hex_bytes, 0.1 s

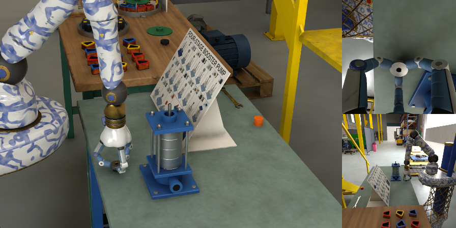R -148 947 1431, 0 100 0, 100 0 -7, 30, tips 0 -24 132, 20 11 132, -20 11 131. Base. Camera 958, 1 47 88, 100 -2 0

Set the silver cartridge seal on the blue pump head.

80080177E800800800E47800800800800800800800800800800800800
